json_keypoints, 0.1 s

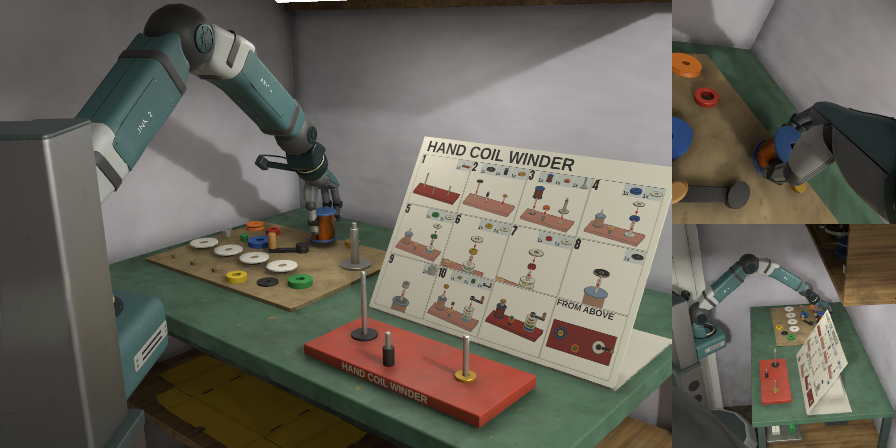R 699 -234 49, 0 0 -100, 93 -36 0, 42, tips 16 15 124, 24 72 125, 7 73 125. Base. Camera -767 -462 495, 95 13 -29, 13 -99 -4
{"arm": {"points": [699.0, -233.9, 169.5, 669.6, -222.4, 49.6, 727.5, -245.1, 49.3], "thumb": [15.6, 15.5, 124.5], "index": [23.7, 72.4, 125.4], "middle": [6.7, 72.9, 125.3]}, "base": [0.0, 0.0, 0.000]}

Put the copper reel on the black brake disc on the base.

{"arm": {"points": [685.6, -235.3, 203.4, 662.9, -226.1, 83.5, 707.2, -243.9, 83.2], "thumb": [17.6, 44.4, 117.6], "index": [22.0, 58.4, 122.3], "middle": [6.2, 57.6, 120.3]}}
